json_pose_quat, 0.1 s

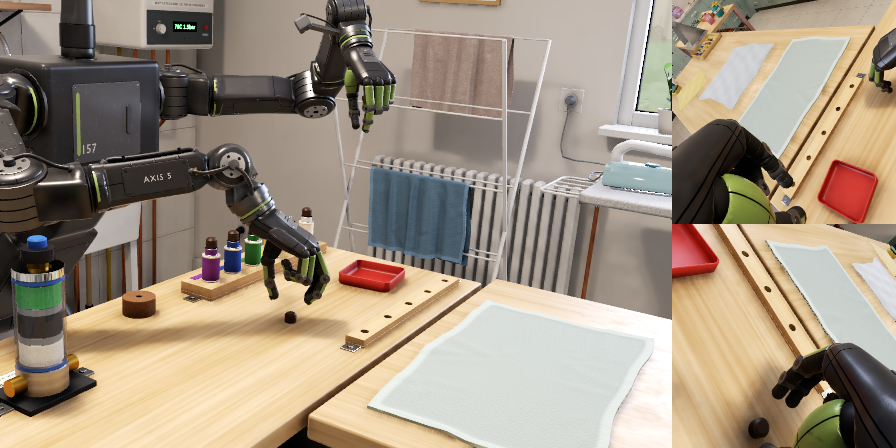R 580 -66 50, 0 -1 -100, 86 50 0, 39, tips 15 20 125, 24 74 126, 6 74 126, -10 40 66, -21 39 59. L 521 221 282, 0 0 -100, -88 47 0, 8, tips 15 -30 125, 16 -64 126, 6 -43 74, -10 -40 66, -21 -39 59. Base. Camera 1220 -1014 476, -50 83 -26, 85 53 6
{"right": {"position": [0.580, -0.066, 0.050], "rotation": [0.003, 0.498, 0.867, -0.002], "gripper": 0.039, "thumb": [0.015, 0.020, 0.125], "index": [0.024, 0.074, 0.126], "middle": [0.006, 0.074, 0.126], "ring": [-0.010, 0.040, 0.066], "little": [-0.021, 0.039, 0.059]}, "left": {"position": [0.521, 0.221, 0.282], "rotation": [0.000, 0.513, -0.858, 0.000], "gripper": 0.008, "thumb": [0.015, -0.030, 0.125], "index": [0.016, -0.064, 0.126], "middle": [0.006, -0.043, 0.074], "ring": [-0.010, -0.040, 0.066], "little": [-0.021, -0.039, 0.059]}, "base": [0.000, 0.000, 0.000]}

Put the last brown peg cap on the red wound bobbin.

{"right": {"position": [0.580, -0.066, 0.046], "gripper": 0.037, "thumb": [0.015, 0.023, 0.125], "index": [0.024, 0.070, 0.126], "middle": [0.006, 0.071, 0.126], "little": [-0.021, 0.039, 0.060]}, "left": {"index": [0.015, -0.064, 0.126]}}
